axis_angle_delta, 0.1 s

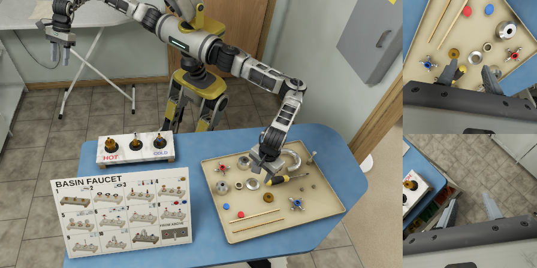R 498 -318 297, 46 12 -88, 24 -97 0, 52. L 326 591 159, 0 0 -100, -16 -99 0, 51. Base. Camera 922 748 1040, -52 -38 -76, -63 77 5

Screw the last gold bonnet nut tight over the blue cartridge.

right position: 0.0 0.0 0.0
left position: -1.6 3.8 -2.8; rotation: 0.03 0.04 1.00 10.5
base: 0.0 0.0 0.0
